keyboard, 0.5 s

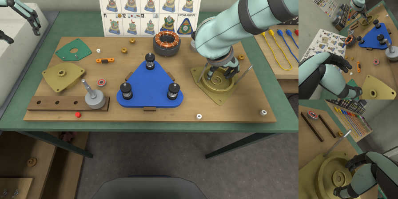R 240 391 313, 1 100 0, 99 0 16, 49, tips 13 9 105, 20 71 105, 5 71 105. L -297 215 297, 1 100 0, -82 0 -57, 45, tips 13 -10 104, 20 -68 105, 6 -68 105. Base. Head 0 46. Camera 1240, 0 87 49, 100 0 0

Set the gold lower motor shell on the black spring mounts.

R> f13 w1 z31 thumb 0 -18 -2 index 0 16 -1 middle 0 19 0
